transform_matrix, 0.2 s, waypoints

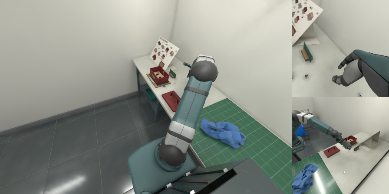R 546 -519 156, 22 6 -97, 43 -90 4, 16, tips 15 26 125, 15 69 126, 6 44 74. Base. Head -23 49. Camera 12 143 712, 60 -25 -76, -39 -92 0
matrix: 0.877 0.428 0.220 0.546 0.426 -0.903 0.057 -0.519 0.223 0.043 -0.974 0.156; gripper: 0.016; thumb: 0.015 0.026 0.125; index: 0.015 0.069 0.126; middle: 0.006 0.044 0.074
base: 0.000 0.000 0.000
head: -0.398 0.859

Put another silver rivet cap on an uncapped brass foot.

matrix: 0.884 0.446 0.136 0.501 0.445 -0.894 0.040 -0.555 0.139 0.025 -0.990 0.156; thumb: 0.015 0.025 0.125
